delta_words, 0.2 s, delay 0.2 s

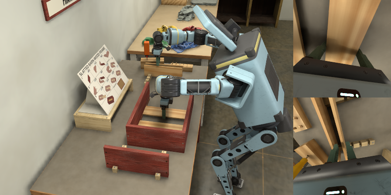R 53 988 1983, 0 100 1, -24 1 -97, 24. L 82 1097 1499, 0 100 1, 24 -1 97, 91. Base. Camera 1117, -2 55 84, 100 3 0

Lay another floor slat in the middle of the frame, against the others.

R up 1 tipaway 0 L left 9 near 41 tipaway 0 close 15 B500500500
